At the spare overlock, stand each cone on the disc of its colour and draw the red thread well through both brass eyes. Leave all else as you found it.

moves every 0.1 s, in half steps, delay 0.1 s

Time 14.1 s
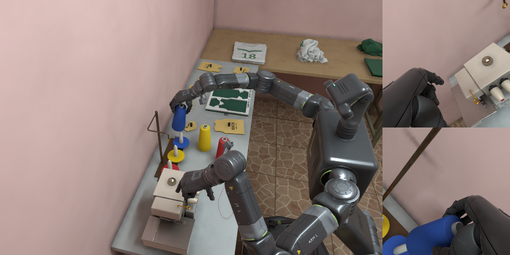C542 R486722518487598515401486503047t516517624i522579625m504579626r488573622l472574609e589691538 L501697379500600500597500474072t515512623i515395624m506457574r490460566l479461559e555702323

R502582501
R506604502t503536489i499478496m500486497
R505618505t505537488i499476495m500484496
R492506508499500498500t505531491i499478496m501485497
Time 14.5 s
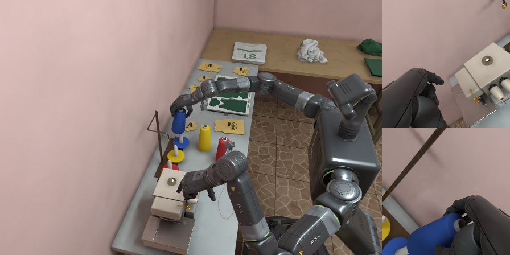C542 R485727517481597515402481502047t513521623i521582625m503583625r487575622l472574609e590695538 L502697378500600501597501474072t515512623i515395624m506457574r490460566l479461559e555702324

R488506513499500496500t502511499i500489500m501491500r501497500
R487512511498500499500t499498500i500498500m501498500r500498500
Rt499500500m500499500
Rm500498500
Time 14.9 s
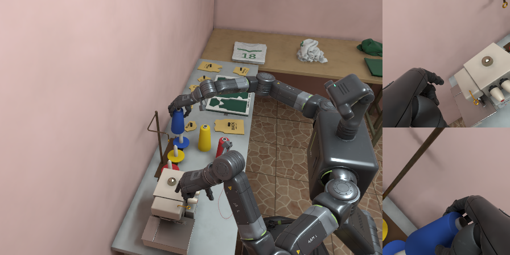C542 R483727518481597515402480502048t512520623i522583625m503584626r487576622l472574609e590694538 L500698379500600500597500474072t515512623i515395624m506457574r490460566l479461559e554702324

R508506500
R506504502r501499500
R503502503t501503500
Rt503506500i499495500m501497499r501502499l500515500
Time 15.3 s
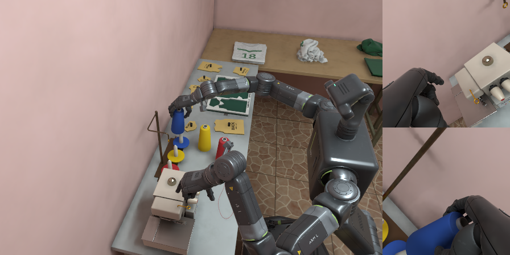C542 R484728517480597516402480502051t513518623i522584625m503584626r486576622l472574609e590695538 L501697378500600500597500474072t515512623i515395624m506457574r490460566l479461559e555702324

Rt503516498i499490500m501494499l500510500
Rt503526494i499484498m501491498l500503499
Rt502524495i499485499r500498500
Rt502522495r501496500l500496500
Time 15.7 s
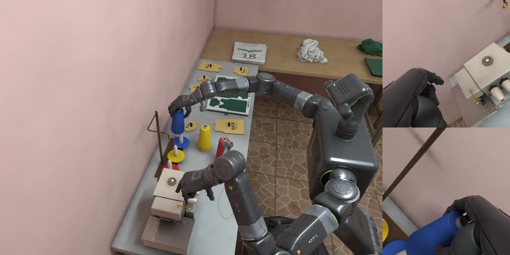C542 R484728517480597515402480502048t514521623i522583625m504584625r487578621l472582609e590695538 L500698379500600500597500474072t515512623i515395624m506457574r490460566l479461559e555702324

R503502503t502519496i499487499
Rt501516497i499489499m500493499r501498500
Rt501514497i499490499r500499500
Rt501512498i499491499m500494499
hold
Rt500511498i499492499m501495499
Rr501500500
Rt500512498i499492500
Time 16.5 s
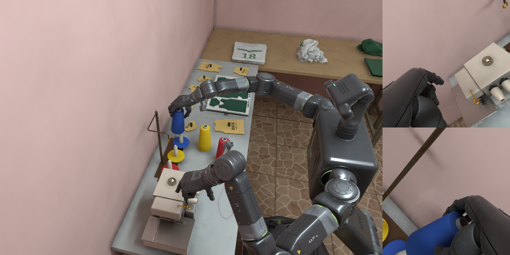C542 R484728517481597515402480502049t514520624i522583625m504584625r487576622l472579609e590694538 L500698379500600500597500474072t515512623i515395624m506457574r490460566l479461559e555702324

Rt501514498
Rt501515498i499491500m500494500r500499500
Rt501515497i499490499m500493499r500498500
Rt501515497i499489499
hold
Rt501514497i499490499r501499500
Ri499491499m500494499
Rt501513498
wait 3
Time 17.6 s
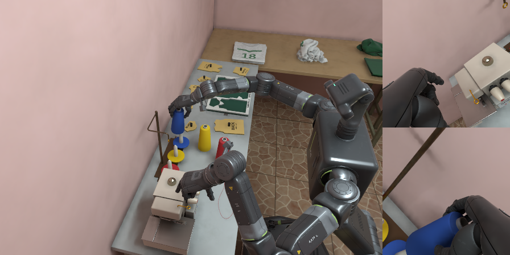C542 R484728517481597515402480502049t513520624i522583625m503584625r487577622l472579609e590694538 L500698379500600500597500474072t515512623i515395624m506457574r490460566l479461559e555702324

Rt502525494i499485499m501491499
Rt504537487i499478497m501488498r500498500
R504496501t504538486m501487498
R503488503499500498500t504538486i498477496m501485498r500493499l500499500
R505480505493500494500i498476496
R506472508486500492500m500485497r501495499
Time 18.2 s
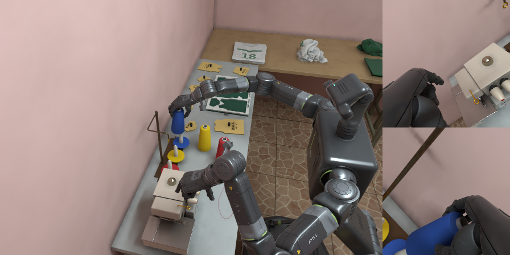C542 R484727518482597515402482503047t514521624i523582625m504584626r487576622l472579609e590694538 L500698379500600500597500474072t515512623i515395624m506457574r490460566l479461559e555702324

R508470508482500489500r501499500
R508474508482500489500
R507482506488500492500
Rm501486497r501497499
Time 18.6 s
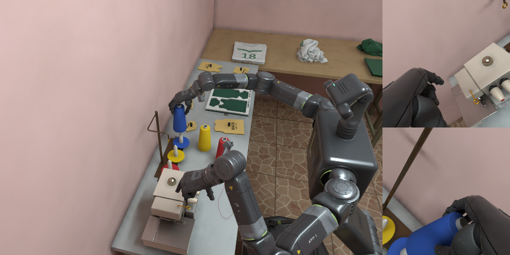C542 R485723519489599503401489504047t513521624i523582625m503584626r487576622l472578609e589692537 L501697379500600500597500474072t515512623i515395624m506457574r490460566l479461559e555702323

hold
R502494501500500500500
hold
Rr501496499
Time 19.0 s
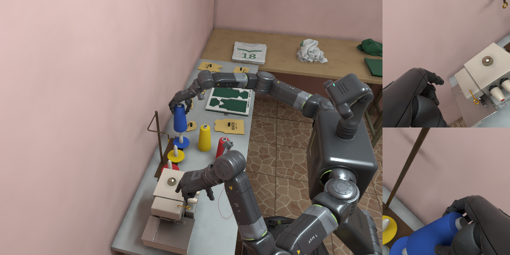C542 R485723519491600502401490504047t513521624i523582625m504584626r487576622l472578609e589692537 L500698379500600500597500474072t515512623i515395624m506457574r490460566l479461559e555702323

hold
hold
R504496501
R505496504
hold
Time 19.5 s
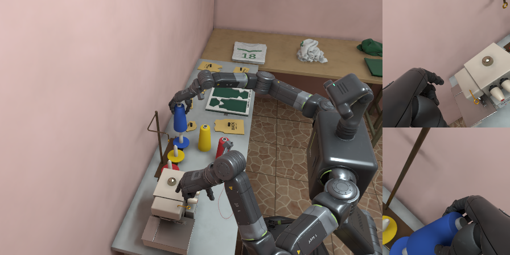C542 R485723519491600502401490504047t513521624i523582625m504584626r487576621l472578609e589692537 L500698379500600500597500474072t515512623i515395624m506457574r490460566l479461559e555702323

R504496501
hold
hold
hold
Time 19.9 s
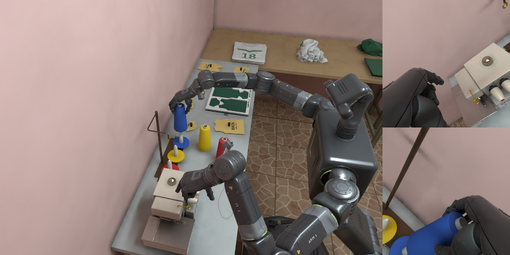C542 R485723519491600502401490504047t513521624i523582625m504584626r487576621l472578609e589692537 L500698379500600500597500474072t515512623i515395624m506457574r490460566l479461559e555702323

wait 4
R501504496
R502514494t503539485
R502528494
R502540499
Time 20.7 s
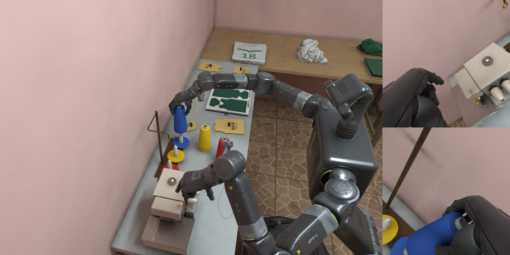C542 R485725519491600502401491504047t513521624i523582625m504584626r487576621l472578609e589692537 L500698379500600500597500474072t515512623i515395624m506457574r490460566l479461559e555702323

R502558501
R504572501
R502574499
R502566499
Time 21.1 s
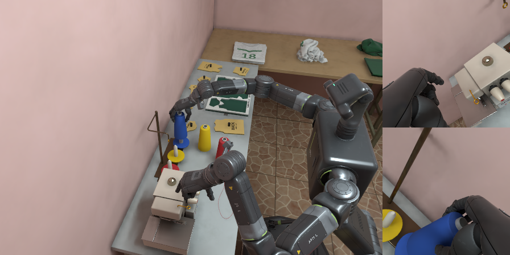C542 R485738518491600502401491504047t513521624i523582625m504584626r487576621l472578609e590698538 L500698379500600500597500474072t515512623i515395624m506457574r490460566l479461559e555702323

R502546501
R504528501t503530490i498483497m501490498r500497500
R504510501t501511498i499494500m500496500r500499500
Rt500499500i500501500m500501500r500501500l500501500
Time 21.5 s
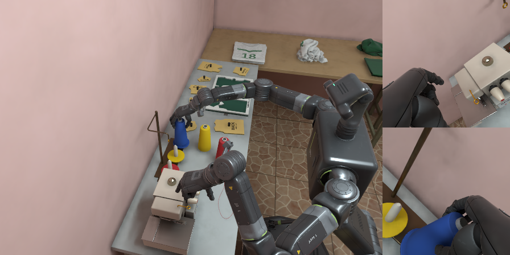C542 R485746518490600502401490504047t513521624i523582625m504584626r487576622l472578609e590703538 L500697379500600500597500474072t515512623i515395624m506457574r490460566l479461559e555702323

Rt500499500r500502500l500502500
R501502502t500499500i500502500m500502500r500503500l500503500
Rt500499500i500502500m500503500r500503500l500503500
Rt500495500i500506500m500506500r500506500l500504500
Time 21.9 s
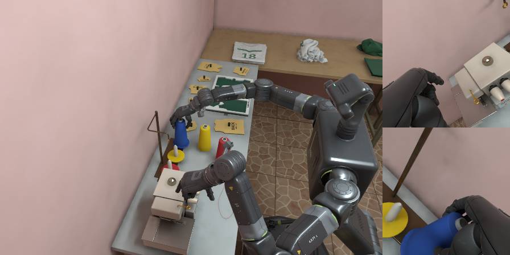C542 R485747518490600502401490504052t513517624i523584625m504585626r487578622l472581609e590703538 L500698379500600500597500474072t515512623i515395624m506457574r490460566l479461559e555702323

Rt501484500i499511500m500510500r501511500l500510499
Ri499508500m500507500
Rt502491500i499503500m500503500
Rt501499500i499498500m500498500
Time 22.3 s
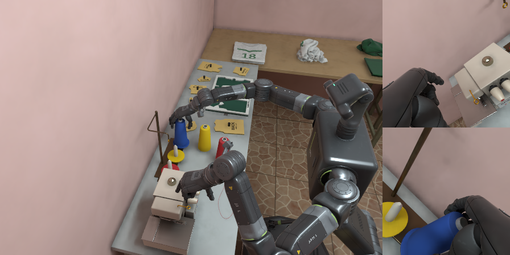C542 R485747518491600502401490504075t514504624i522593626m504594626r488589622l472591609e590703538 L500698379500600500597500474072t515512623i515395624m506457574r490460566l479461559e555702324

Ri499496500m500496500
Rm500495500
hold
hold
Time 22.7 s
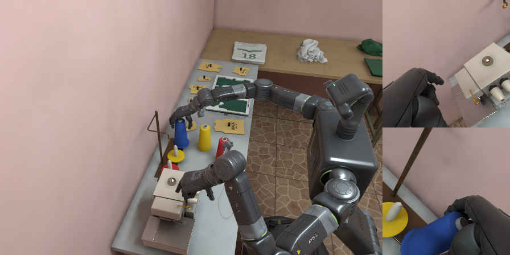C542 R485747518490600502401490504071t515504624i521590626m504590626r488590622l472591608e590703538 L500698379500600500597500474072t515512623i515395624m506457574r490460566l479461559e555702323

hold
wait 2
R502462501t500499500i500501500m500502500r500502500l500501500
R502424501t500497500i500503500m500504500r500503500l500503499
R504390499r500503500
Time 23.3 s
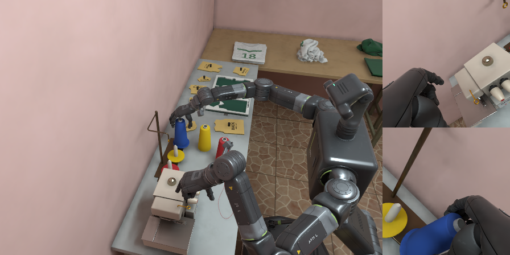C542 R485743518490600502401490504071t515504624i521590626m504590626r488591622l472592608e590702538 L500698379500600500597500474072t515512623i515395624m506457574r490460566l479461559e555702323

R515392498499502498500t500497500i500503500r500503500
R545426494499508496500
R582476489498514493500l500501499
R609516486496520491500
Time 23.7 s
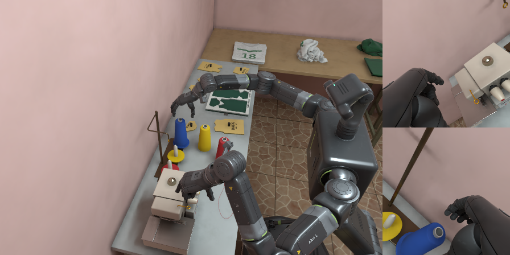C542 R491726517492600502401492508077t514501624i521593626m504593626r488594622l472594607e591693539 L500698378500600500597500474072t515512623i515395624m506457574r490460566l479461559e555702323

R616528486496522491500m500501500
R608532486496520491500l500503499
R591528485496516491500
R556518491498510493500
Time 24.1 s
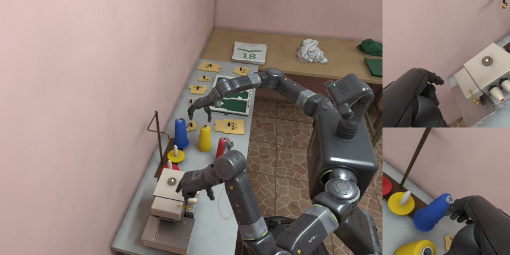C542 R512731514497600500402497521078t514500624i521593626m504593626r488594622l473593608e603694549 L501697379500600500597500474072t515512623i515395624m506457574r490460566l479461559e555702323

R524508496
hold
hold
hold
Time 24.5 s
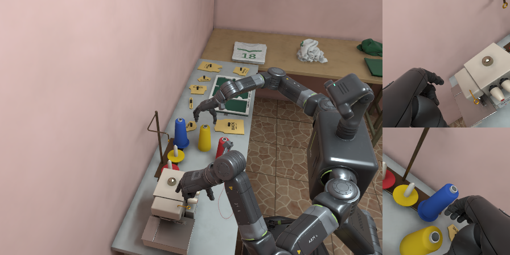C542 R517733514500600500403500525078t514500624i521593626m504594626r488594622l472595607e607695551 L500698379500600500597500474072t515512623i515395624m506457574r490460566l479461559e555702324

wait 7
R504498501
hold
R502502501t500501500i500499500m500498500r500498500l500498501
R502520499t501506500i500498500m500499499
R502542499t501502500i500499500
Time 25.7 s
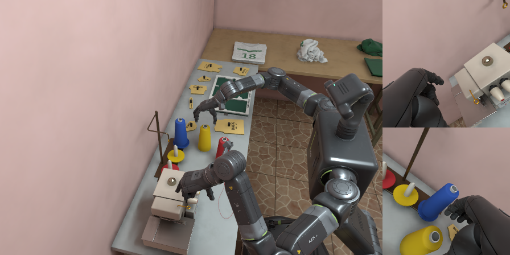C542 R517733514500600500403500524077t515501624i521593626m504593626r488593622l472595607e607695551 L500698379500600500597500474072t515512623i515395624m506457574r490460566l479461559e555702324

R502562501t500502500r500497500l500497501
R502574501t500512500i500493500m500495500r500495500l500496501
R502572501t500502500i500499500m500498500r500498500l500499500
R502558499t500501500i500496500m500495501r500498500l500499501
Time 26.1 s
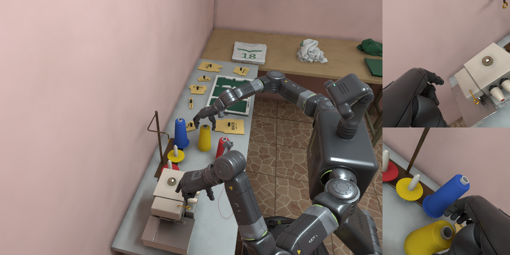C542 R517746513500600500403500524066t515509625i521589626m504590625r488589622l472590609e607700552 L500698379500600500597500474072t515512623i515395624m506457574r490460566l479461559e555702324

R502532499m500498500
hold
R502498501
hold
hold
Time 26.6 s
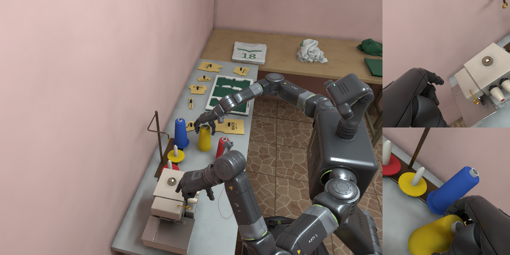C542 R517752513500600500403500524066t515507625i521587626m504587625r488588622l472590609e607703551 L500697379500600500597500474072t515512623i515395624m506457574r490460566l479461559e555702324

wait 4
Rt500502500i500498500m500497500r500497500l500496500
Rt500508500i500492500m500491500r500491500l500491500
Rt500511500i500489500m500488500r500488500l500488500
Rt500510500i500489500m500488500r500488500l500490500
Rt500504500i500500499m501500500r500495500l500496500
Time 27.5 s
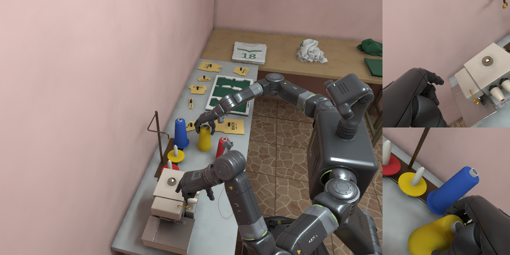C542 R517752513500600500403500524053t515513625i521581626m504580625r488580622l472581609e607703551 L500698379500600500597500474072t515512623i515395624m506457574r490460566l479461559e555702324

Rt501515498i500494499m500498499
Rt502531493i499486497m500494498
Rt503539488i499478496m500488497
R502488501t503536489i499477496
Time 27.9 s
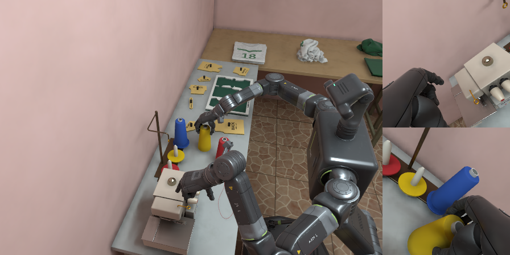C542 R517753513500600500403500524048t515517624i521580625m504580625r488575622l472577609e607703551 L500698379500600500597500474072t515512623i515395624m506457574r490460566l479461559e555702324

R500452500t503538487i499473494m501483496r500496500l500496500
R496410499
R480380490500496500500
R459376476500492500500
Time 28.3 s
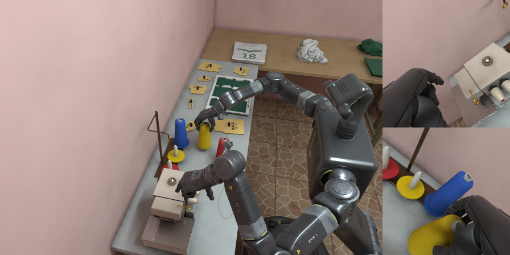C542 R516745513500600500403500524047t516518624i521580625m503579625r488573622l472574609e607700551 L500698379500600500597500474072t515512623i515395624m506457574r490460566l479461559e555702324

R426390459500488500500
R401412446500484500500t502536488i499476495
R382442439500482500500t502535489i499477495m501485496
R379466436501482502500t502533490
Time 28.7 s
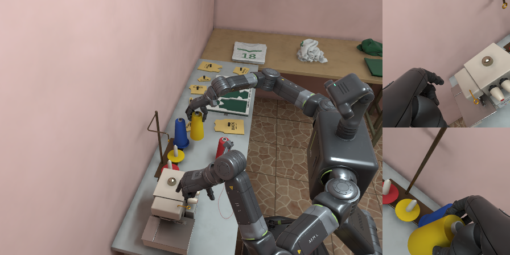C542 R503724506501600500401501517047t516518624i521579625m503579625r488572622l472573609e594691542 L501697379500600500597500474072t515512623i515395624m506457574r490460566l479461559e555702324

R386484440501482502500t501532491i499478496m501486497
R407494452501486502500i499479496
R449498476499492502500t501531491
R483496493
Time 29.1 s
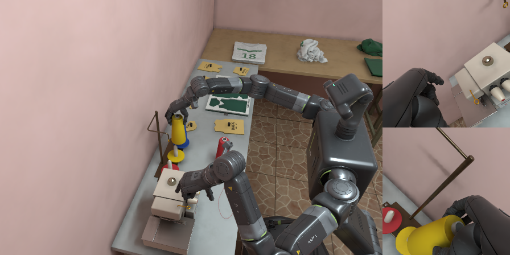C542 R480720495501600500400501505047t515517624i522579625m504579626r488572622l472573609e577687520 L500698378500600500597500474072t515512623i515395624m506457574r490460566l479461559e555702323

R501496504
Rt501530492
hold
hold
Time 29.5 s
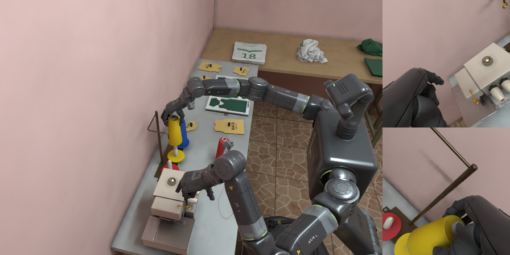C542 R478720494501600500400501504047t515517624i522579625m504579626r488572622l472573609e575687517 L501697379500600500597500474072t515512623i515395624m506457574r490460566l479461559e555702324

hold
hold
R505500504t502530492i499481497m501487497
R505520504
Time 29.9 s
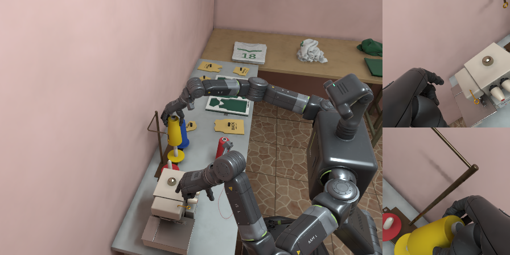C542 R477720493500600500400500504047t515517624i522579625m504579626r488572622l472573609e575687517 L500698378500600500597500474072t515512623i515395624m506457574r490460566l479461559e555702323

R503544503
R504568501
R502580501
R504582501
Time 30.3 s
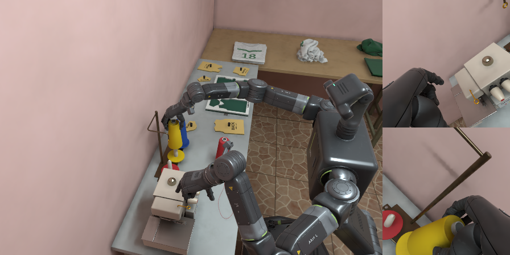C542 R478728493500600500400500504047t515517624i522579626m504579626r488572622l472573609e576692519 L500698379500600500597500474072t515512623i515395624m506457574r490460566l479461559e555702323

R504572501
R504552501
R504534501t501522496i499486498m501490498
R504514501t500508499i500495499m500497499
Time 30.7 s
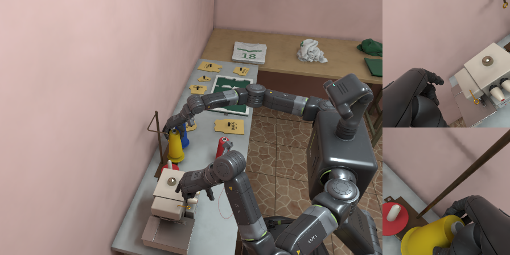C542 R478744493501600500400501504047t515517624i522579626m504579626r488572622l472573609e576699520 L500698379500600500597500474072t515512623i515395624m506457574r490460566l479461559e555702323

Rt500499500i500501500m500501500r500501500l500501500
Ri500502500m500502500r500502500l500502500
Rt500499500i500502500m500502500r500503500l500503500
Rt500499500i500502500m500503500r500503500l500503500
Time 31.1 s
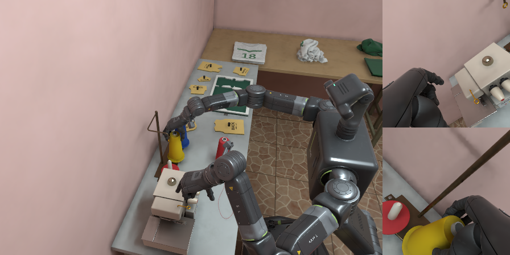C542 R478745493500600500400500504051t515514625i522580626m504580626r488573622l472574609e577700520 L501697378500600500597500474072t515512623i515395624m506457574r490460566l479461559e555702323

Rt500494500i500505500m500505500r500507500l500507500
Rt500488499i499510500m500510500r500514500l500515500
Rt500490500r500514500
Rt500495500i499504500m500504500
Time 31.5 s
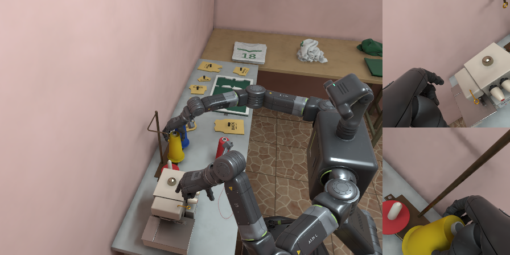C542 R478746493500600500400500504062t515509625i522586626m504586626r488580622l472583610e577700520 L500698379500600500597500474072t515512623i515395624m506457574r490460566l479461559e555702324

Rl501502499
Rt500501500i500499500
Rt500501500
hold
Rl499503499
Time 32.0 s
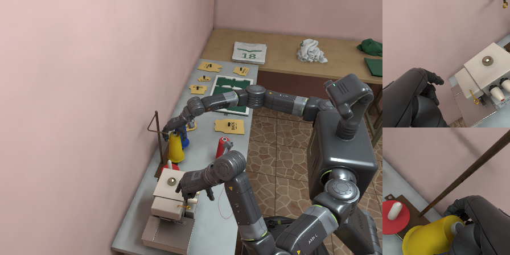C542 R478746493500600500400500504071t515504624i521590626m504590626r488590622l473588609e577700520 L500698379500600500597500474072t515512623i515395624m506457574r490460566l479461559e555702323

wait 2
R501462502t500499500i500501500m500501500r500501500l499504499
R504426501t500497500i500503500m500503500r500503500l499506498
R513400499
R532406498500498500500r500503500l500503499
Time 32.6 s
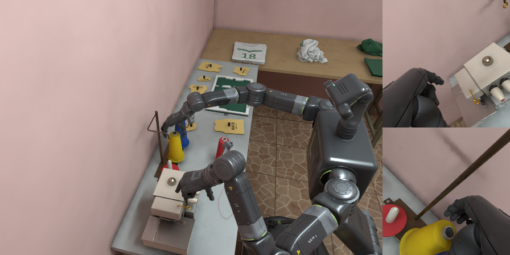C542 R478737493500600500400500504074t515502624i521591626m504591626r488592622l472593608e576697520 L500698379500600500597500474072t515512623i515395624m506457574r490460566l479461559e555702323

R567438498500496500500
R603480495500494500500
R624510494500492500500
R630516494500492500500t500499500i500501500m500501500
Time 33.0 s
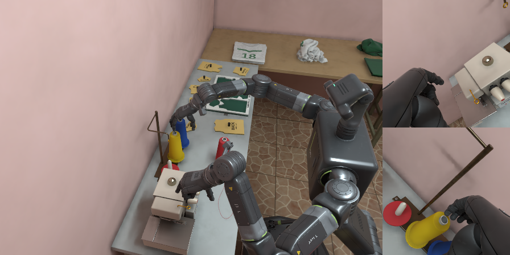C542 R492727492500600500400500501076t515501624i521592626m504593626r488594622l472595607e583691530 L500698378500600500597500474072t515512623i515395624m506457574r490460566l479461559e555702323

R629516492499490498500
R631516490499490498500
R629514490499492498500
R629516492501492498500r500501500l500501500
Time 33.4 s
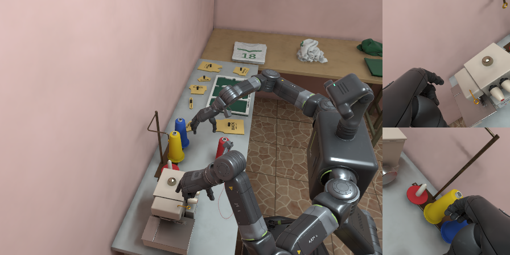C542 R518730491499600500400499495078t515500624i521593626m504593626r488594622l472595607e597694545 L500698379500600500597500474072t515512623i515395624m506457574r490460566l479461559e555702323

R614514492501492498500
R597512493499494498500
R559506495499496498500
hold
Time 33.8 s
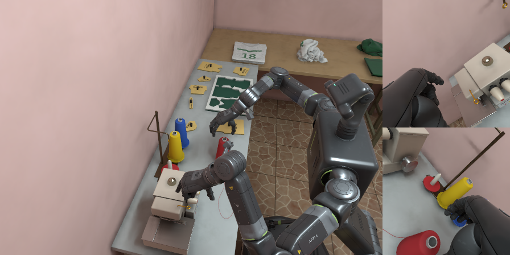C542 R539733489499600500400499490078t515500624i521593626m504593626r488594622l472594607e610695554 L501697379500600500597500474072t515512623i515395624m506457574r490460566l479461559e555702324

hold
R501500498
hold
hold
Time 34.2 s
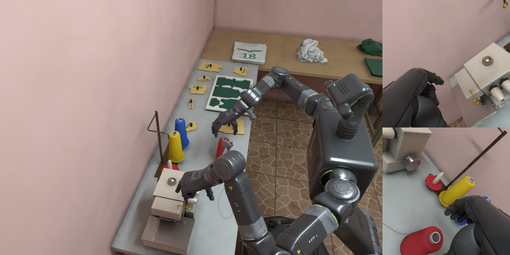C542 R540733489500600500401500490078t515500624i521593626m504593626r487594622l472594607e612695554 L500698379500600500597500474072t515512623i515395624m506457574r490460566l479461559e555702324

hold
hold
hold
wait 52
R504520501t500502500i500499500m500499500r500498500l500499500
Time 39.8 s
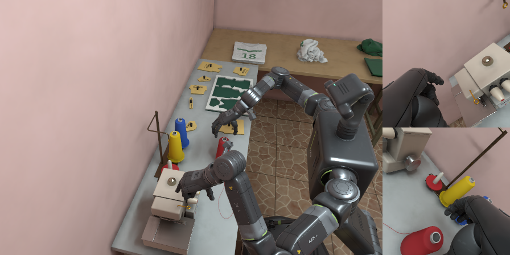C542 R540733489500600500401500490078t515500624i521593626m504593626r487594622l472594607e612695554 L500698379500600500597500474072t515512623i515395624m506457574r490460566l479461559e555702324

R502544501t500505500r500495500l500497501
R502566501t501519500i500492500m500495499l500498501
R501572502t500503500i500497500l500499500
R504570501t500501500i500497500m500495500r500497500
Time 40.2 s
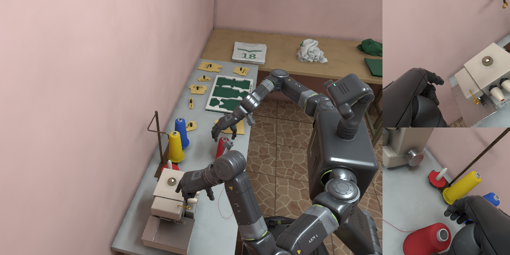C542 R540743489500600500401500490064t515510625i521589626m504590625r488590622l473590609e612699554 L500698379500600500597500474072t515512623i515395624m506457574r490460566l479461559e555702324

R504556501i500499499
R502534501t500498500
Ri500499500
R502498501
